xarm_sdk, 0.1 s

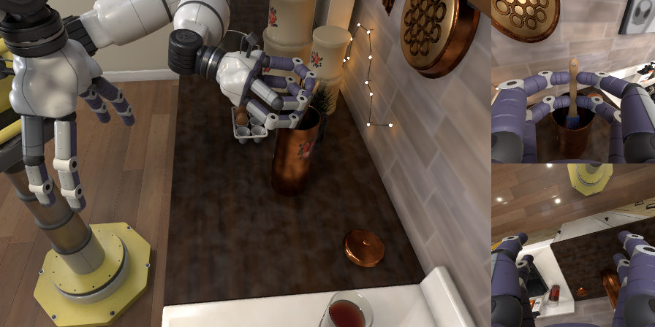R 571 0 1265, 0 0 -100, -41 91 0, 202, tips 29 -117 235, 29 116 235, -29 116 235, -29 -116 235. L 859 418 1247, 95 24 -21, 24 -97 0, 10, tips 29 18 210, 29 -17 210, -29 -18 210, -29 18 210. Camera 1091 -228 1765, -37 56 -74, 83 55 1
right.set_servo_cartesian([571.2, 0.0, 1265.1, 180.0, 0.0, -156.0])
right.set_gripper_position(850)
right.move_thumb(29.5, -116.6, 234.7)
right.move_index(29.5, 116.4, 234.7)
right.move_middle(-29.5, 116.4, 234.7)
right.move_ring(-29.5, -116.4, 234.7)
left.set_servo_cartesian([858.5, 417.6, 1247.0, 180.0, -77.9, 14.1])
left.set_gripper_position(41)
left.move_thumb(29.5, 18.2, 210.2)
left.move_index(29.5, -17.2, 210.1)
left.move_middle(-29.5, -17.6, 210.0)
left.move_ring(-29.5, 17.9, 210.2)

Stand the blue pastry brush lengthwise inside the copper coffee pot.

right.set_servo_cartesian([571.1, -0.1, 1265.2, 180.0, 0.0, -156.0])
left.set_servo_cartesian([858.5, 417.5, 1247.3, 180.0, -77.9, 14.0])
left.set_gripper_position(40)
left.move_thumb(29.5, 19.2, 210.2)
left.move_index(29.5, -18.2, 210.1)
left.move_middle(-29.5, -18.6, 210.0)
left.move_ring(-29.5, 18.9, 210.2)
